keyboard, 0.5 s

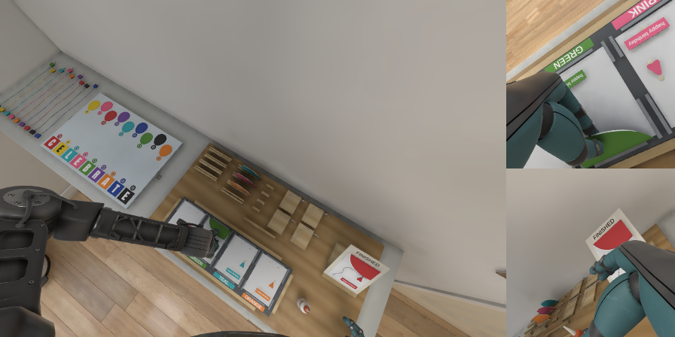R 242 729 -250, -73 13 67, 68 1 74, 96, tips 16 -12 123, 24 106 124, 6 106 126, -10 40 66. L -143 818 48, 32 79 52, 34 -61 71, 0, tips 15 -35 124, 17 -52 126, 7 -44 68, -10 -41 61. Base. Head 3 69. Camera 873, 0 93 36, 100 0 0

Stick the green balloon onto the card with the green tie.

L> a1 f10 s2 k15 j9 z19 thumb -1 10 0 index -2 -15 -1 middle 0 0 5 ring 0 1 4
